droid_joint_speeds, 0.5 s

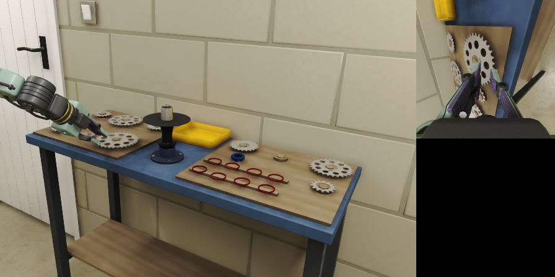R joints -71 106 100 132 -43 -58 4, 765 60 56, 75 6 -66, -66 -5 -75, 18. Torso joints 619. Base. Camera 83 -711 424, 81 47 -35, 51 -86 3

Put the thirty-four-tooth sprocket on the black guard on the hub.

[0.07, -0.09, 0.08, -0.10, 0.09, 0.02, 0.01, 0.85, 0.000, 0.000, 0.000, 0.000]
